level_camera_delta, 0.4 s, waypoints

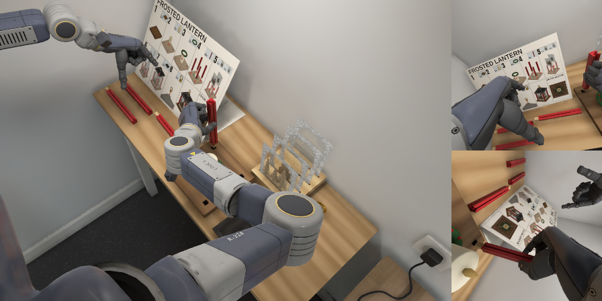R -40 735 586, 65 54 54, -64 0 77, 4, tips 16 33 124, 17 59 125, 7 45 63, -10 43 56, -22 42 51. L -234 654 690, 20 97 -16, -65 1 -76, 71, tips 15 12 123, 15 -104 124, 6 -44 74, -10 -40 66, -21 -39 60. Base. Camera 900, 1 83 55, 100 -1 0

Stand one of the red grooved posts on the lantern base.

R500503500501500501496t503527489i504474488m500500500r500499500l501499501 L500500500500500500499t500499500i500499500m500500500r500500500l500500500 B500500500
